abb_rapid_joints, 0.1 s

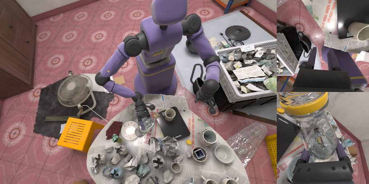R joints 49 68 -72 117 149 50 -120, 464 -236 176, 91 -2 -41, 27 -72 64, 60. L joints 66 23 -41 97 47 -114 26, 447 102 204, 0 0 -100, -34 -94 0, 34. Torso joints 5. Camera 649 -246 944, -48 4 -88, 33 93 -13
T_ROB_R: MoveAbsJ [48.9,68.1,-72.2,116.5,148.7,50.5,-119.6], vmax, fine, tool0;
T_ROB_R: g_MoveTo 60.4;
T_ROB_L: MoveAbsJ [66.4,22.8,-41.4,97.3,47.2,-114.4,26.1], vmax, fine, tool0;
T_ROB_L: g_MoveTo 33.7;
Set_torso [5.3];

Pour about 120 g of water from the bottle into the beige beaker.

T_ROB_R: MoveAbsJ [48.7,63.5,-74.5,117.3,146.2,59.5,-128.9], vmax, fine, tool0;
T_ROB_R: g_MoveTo 50.2;
